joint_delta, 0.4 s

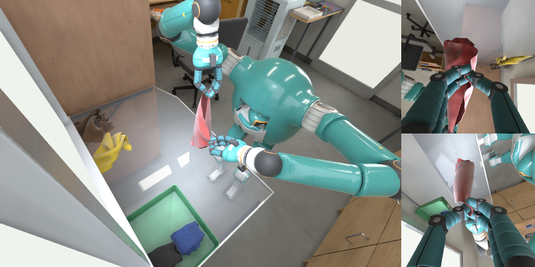R joints 137 63 -55 98 125 -105 -75, 410 -77 1168, 2 26 -97, -91 41 9, 0, tips 0 -4 145, 12 5 148, -12 2 146. L joints 134 78 -100 115 -23 39 31, 447 17 1011, -8 -82 -57, 100 -5 -7, 0, tips 0 5 146, 12 -2 146, -12 -5 147. Torso joints 377. Base. Camera 814 228 1574, -50 -38 -78, -71 69 12

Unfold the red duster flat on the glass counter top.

R446553549555515522361500t500522487i500480489m500483491 L571508477498469571572500t500476486i500518490m500520489 B500500500
